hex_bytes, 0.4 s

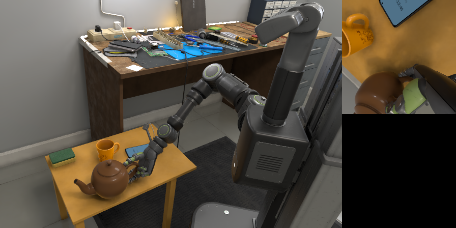R -108 756 765, -77 4 -64, 4 100 2, 72, tips 16 11 114, 27 98 111, 5 100 114, -12 48 56, -26 45 51. Camera 824, 4 53 85, 100 -8 0

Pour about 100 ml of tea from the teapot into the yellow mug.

8067127EB8008008005238008008007F47F47FE8067EA7F9800800800800800800
